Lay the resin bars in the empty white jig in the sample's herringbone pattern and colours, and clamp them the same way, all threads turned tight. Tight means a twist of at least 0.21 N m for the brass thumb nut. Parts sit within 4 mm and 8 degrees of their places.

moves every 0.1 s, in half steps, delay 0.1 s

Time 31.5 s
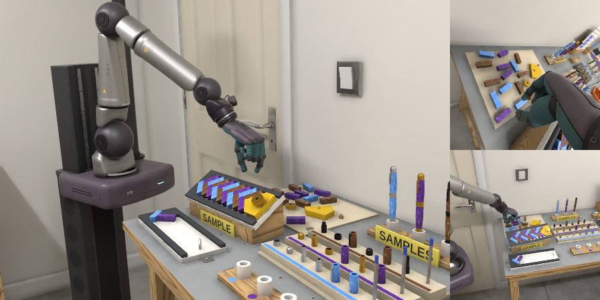C512 R516582565500600500593500464010t515529625i515565625m507543574r490540566l479539559e423479599

R536522522500450500500
R536522522501450498500
R536522522501450498500
R536524522501450498500
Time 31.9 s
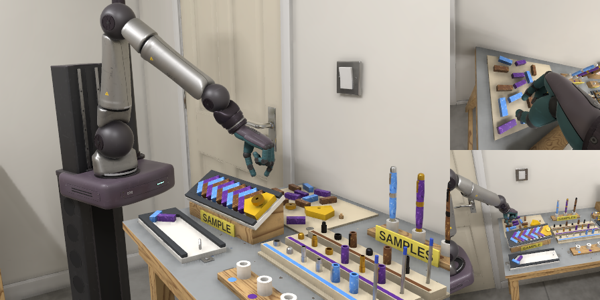C512 R522586569499600500600501492010t515529625i515565625m507543574r490540566l479539559e429481588

R536524522499450497500
R535526524501452498500
R534528523500452500500
R534532521500452500500
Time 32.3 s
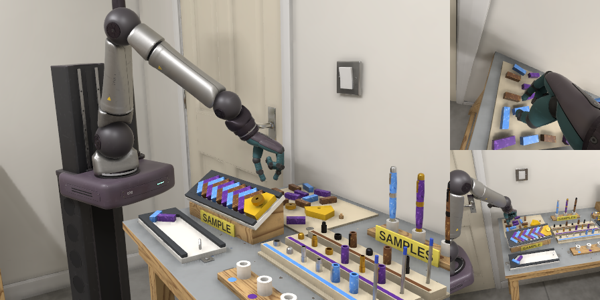C512 R529591573500600500598500522010t515529625i515565625m507543574r490540566l479539559e435486576

R529528519500460500500
R517518512501476498500
hold
hold
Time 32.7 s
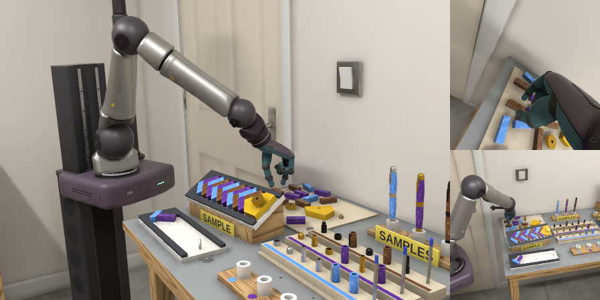C512 R534595576500600500591500542010t515529625i515565625m507543574r490540566l479539559e439491568

hold
R497516501500498500500e512506497
R497532501t500506500i500495500
R497534501
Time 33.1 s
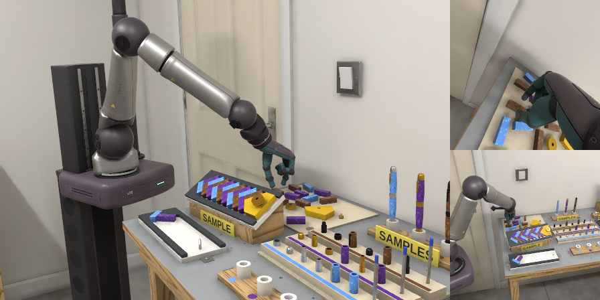C512 R534597576500600500591500542010t515529625i515565625m507543574r490540566l479539559e441492568

R496522498t500506500i500495500
hold
R496502498t501505498i501495498
Rt501510496i502490496m500500497r500500497l500501498
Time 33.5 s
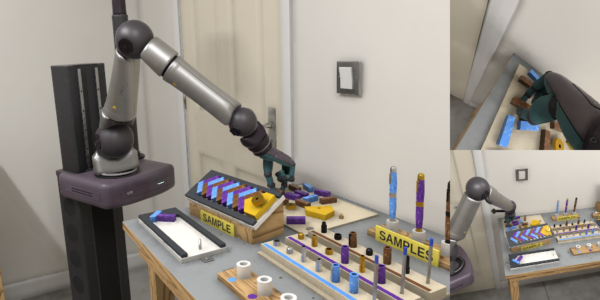C512 R534600576500600500590500543003t515534625i515561626m507543574r490540566l479539559e442493566

Rt501513495i502487495l501500497
Ri502488496m500500497r500500497l501500497
Rm500500497r500500497l501501497
R497484501m500500497r500500497l500500498
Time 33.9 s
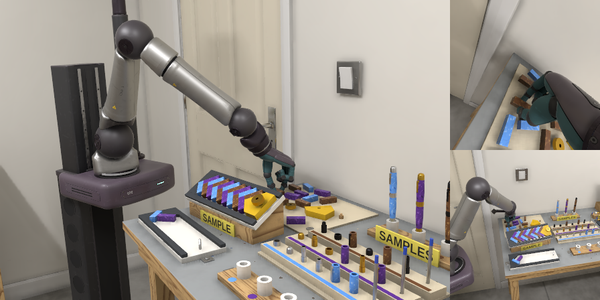C512 R534601576500600500590500543002t515535624i516560625m507544571r490540563l479539556e442493566

R497458501m500500497r500500497l500500498
R490432493500502500500m500500497r500501497l500500498
R473420482500508500500
R450420465500514500500m500500497r500501498l500501498
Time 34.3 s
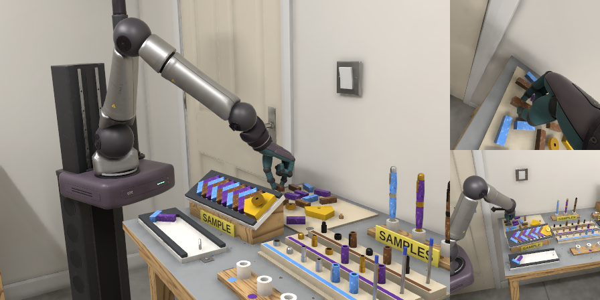C512 R533593575500600500591500542002t515535624i516560625m507544567r490541559l479540553e437489571

R428428449500520500500
R413434438500524500500t502512496m500501498r500501498
R407438433500526500500
R404440430500526500500m500501498r499501499l500501499
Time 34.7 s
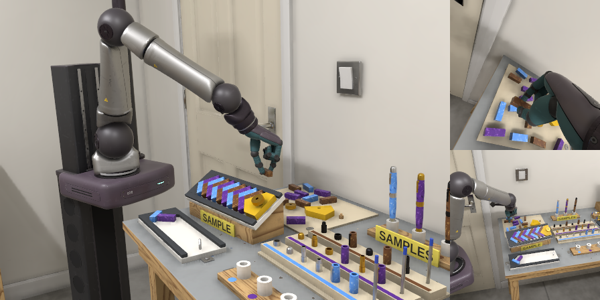C512 R521581567500600500595500531002t515535624i516560625m507544564r490542557l478540552e424482581

R404440430500526500500
R402448429500526500500
R400460428501528503500
R397478425501528503500
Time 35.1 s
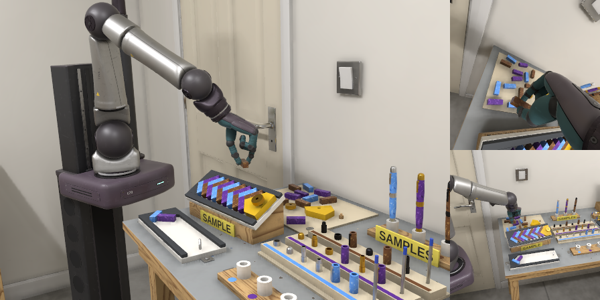C512 R505572554501600500599499516002t515535624i516560625m507545562r490542556l478541551e415478595

R396496424499528502500
R396516424500528500500
R398534428500528500500
R402550429500528500500
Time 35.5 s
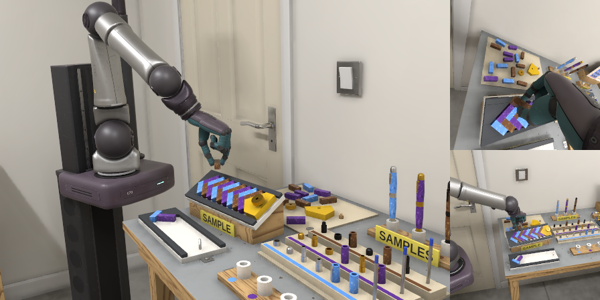C512 R487571542500600500600500499002t515535624i516560625m507545562r490542556l478541551e413478600

R406560431499526502500
R409564434499526502500
R414564437499524502500
R420564443500522500500
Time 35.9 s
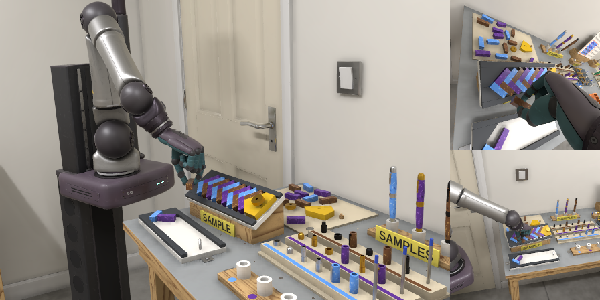C512 R472581530500600500599500483002t515535624i516560625m507545562r490542556l478541551e412479594

R426564448500520500500
R441552459500516500500
R465532476
hold
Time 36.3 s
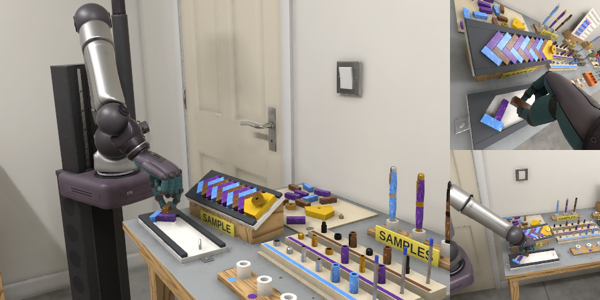C512 R460592521500600501596500472002t515535624i516560625m507545562r490542556l478541551e410480585

hold
hold
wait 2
R502498501
hold
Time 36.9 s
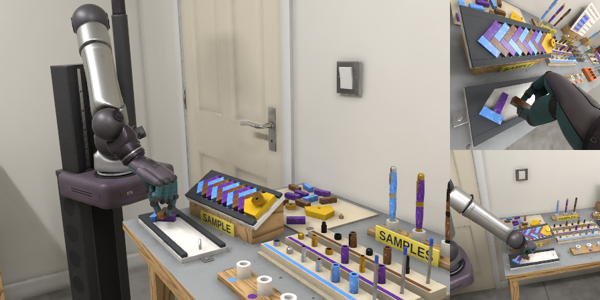C512 R459593520500600500596500471002t515535624i516560625m507545562r490542556l478541551e410480585

hold
hold
R499514502500506500500
R498528504500510500500
